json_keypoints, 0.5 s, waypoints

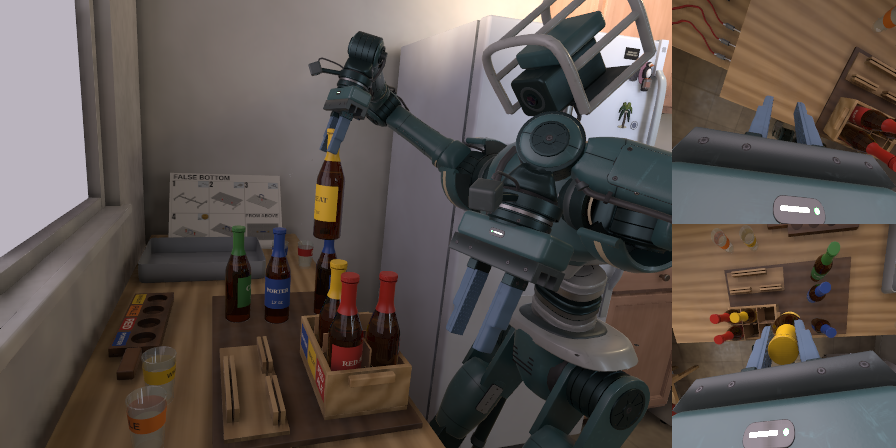R 437 -176 1242, 33 6 -94, 15 -99 -1, 30. L 404 329 1084, 34 6 -94, 20 -98 1, 30. Base. Camera 670 688 1291, -28 -93 -23, -96 27 6
{"right": {"points": [397.2, -183.2, 1355.0, 433.0, -150.8, 1242.3, 440.6, -200.4, 1241.7]}, "left": {"points": [364.0, 322.3, 1197.0, 409.5, 304.2, 1084.5, 399.4, 353.7, 1083.9]}, "base": [0.0, 0.0, 0.000]}

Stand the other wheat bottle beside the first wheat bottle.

{"right": {"points": [363.1, -44.7, 1298.7, 392.0, -15.1, 1185.6, 402.0, -32.4, 1185.4]}, "left": {"points": [363.9, 322.7, 1196.6, 409.4, 304.6, 1084.2, 399.3, 354.1, 1083.4]}, "base": [0.0, 0.2, 0.000]}
